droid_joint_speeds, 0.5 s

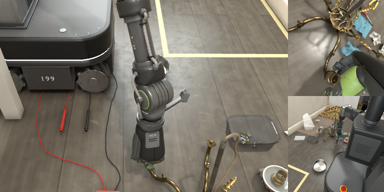R joints 93 47 -12 61 7 -27 27, 327 -503 100, -15 48 -86, 12 -86 -50, 43, tips 16 20 113, 26 79 114, 7 80 114, -12 47 63, -26 44 58. Torso joints 207. Camera 267 -943 756, 6 70 -71, 100 -5 4

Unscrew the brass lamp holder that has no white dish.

[-0.09, -0.23, -0.30, 0.02, 0.68, -0.34, 1.73, 0.48, 0.000, 0.000, 0.000, 0.000, 0.000, 0.000, 0.000, 0.000, 0.000, 0.000, 0.000, 0.000, 0.000, 0.000, 0.000, 0.000]
